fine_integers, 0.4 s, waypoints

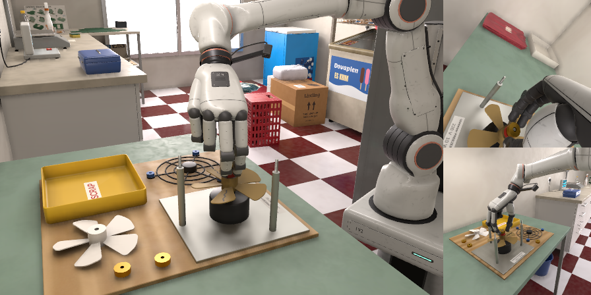R 549 -184 953, 1 1 -100, 64 77 1, 29, tips 22 41 176, 34 91 178, 9 92 178, -14 58 84, -31 57 76. Base. Camera 1065 313 1272, -65 -66 -37, -71 70 0
54891,-18426,95288,10697,29501,129,2875,2249,4135,17612,3364,9120,17754,859,9160,17764,-1418,5797,8391,-3118,5733,7591,0,0,0

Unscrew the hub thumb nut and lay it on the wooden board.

55412,-18123,95369,10711,29543,5,3014,2105,4029,17609,3355,9159,17754,857,9198,17763,-1411,5696,9285,-2980,5600,8264,-18,9,-1
